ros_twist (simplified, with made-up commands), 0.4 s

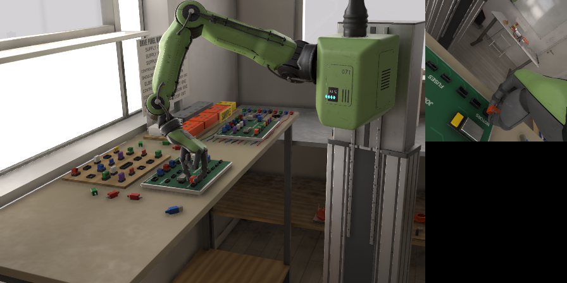R 414 -286 44, 17 9 -98, -35 94 2, 8, tips 15 35 124, 23 58 125, 7 57 125, -10 43 56. Base. Camera 1311 617 545, -70 -65 -30, -67 74 -4

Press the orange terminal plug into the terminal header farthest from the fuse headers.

twist: {linear: {x: -0.002, y: 0.003, z: -0.010}, angular: {x: -0.04, y: -0.02, z: 0.00}}
gripper: {position: 0.000}
thumb: {thumb_x: 0.001, thumb_y: 0.002, thumb_z: -0.001}
index: {index_x: 0.000, index_y: -0.003, index_z: 0.000}
middle: {middle_x: 0.000, middle_y: 0.000, middle_z: 0.000}
ring: {ring_x: 0.000, ring_y: 0.000, ring_z: 0.000}
cmd_vel: {linear: {x: 0.000, y: 0.000}, angular: {z: 0.000}}
